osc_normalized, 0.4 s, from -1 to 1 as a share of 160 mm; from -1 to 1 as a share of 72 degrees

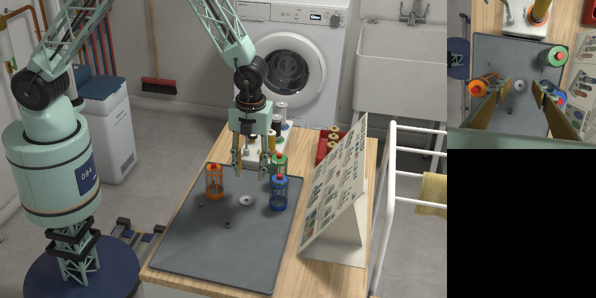R 739 14 112, 0 2 -100, 100 0 0, 62. Base. Camera 1035 -1215 1035, -25 79 -55, 96 29 -2

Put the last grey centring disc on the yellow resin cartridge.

[-0.010, -0.159, -0.279, 0.000, 0.000, 0.000, 0.29, 0.000, 0.000, 0.000]
